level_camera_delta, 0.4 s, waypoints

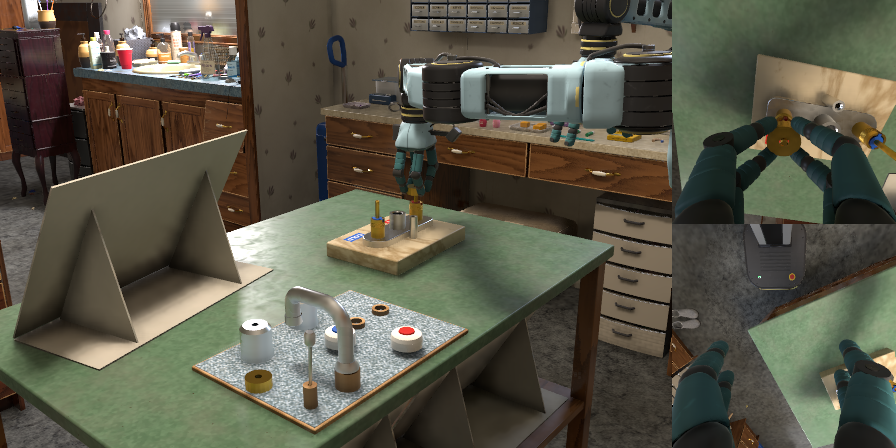R 447 271 1273, 0 100 0, -90 0 -43, 112, tips 19 -66 131, 19 66 131, -19 66 131, -19 -66 131. L 150 400 1409, 0 100 0, -50 0 -86, 13, tips 18 14 131, 19 -15 130, -19 -15 130, -19 14 130. Base. Camera 1356, -1 32 95, 100 3 0

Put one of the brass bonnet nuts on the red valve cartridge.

R500500500500500500500 L500522500500501501487t500494497i500508497m500511496r500491497 B500500500
